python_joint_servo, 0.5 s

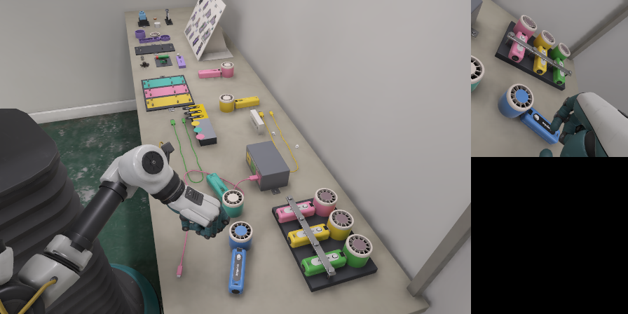R joints -23 34 130 -6 -92 65, 296 -408 116, -7 -8 -99, 64 -77 2, 14, tips 17 27 107, 17 68 108, 6 43 74, -10 40 66, -22 39 60. Torso joints 410. Base. Camera 20 -756 729, 55 51 -66, 69 -72 1
arm.servo_j([-0.394, 0.600, 2.273, -0.105, -1.609, 1.140])
arm.gripper.move(0.014)
arm.move_thumb(0.017, 0.027, 0.107)
arm.move_index(0.017, 0.068, 0.108)
arm.move_middle(0.006, 0.043, 0.074)
arm.move_ring(-0.010, 0.040, 0.066)
arm.move_little(-0.022, 0.039, 0.060)
torso.move(0.410)
base.move(0.000, 0.000, 0.000)

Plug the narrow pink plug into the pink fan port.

arm.servo_j([-0.665, 0.586, 2.361, -0.221, -1.412, 0.940])
arm.gripper.move(0.011)
arm.move_thumb(0.017, 0.028, 0.106)
arm.move_index(0.017, 0.064, 0.107)
arm.move_middle(0.006, 0.044, 0.074)
arm.move_little(-0.021, 0.039, 0.060)
